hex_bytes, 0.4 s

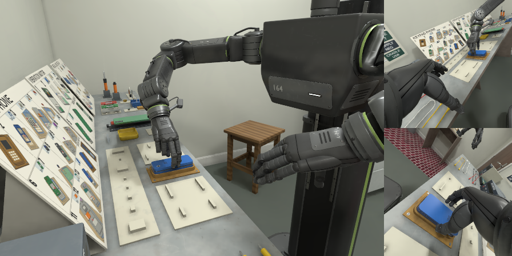R -67 316 637, 1 100 -1, 38 -1 -93, 55, tips 13 5 104, 20 73 106, 5 73 105, -8 34 53, -18 33 49. L 151 217 363, -13 91 40, 97 21 -14, 81, tips 13 10 103, 18 -89 104, 3 -90 105, -11 -90 102, -24 -88 86. Base. Camera 353, -1 34 94, 100 3 0

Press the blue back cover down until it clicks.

7F280A79980080080050D8008008008008008008008008008017FE823800800800800800800800800800000800800800800800800800800800800800800800800800800800800
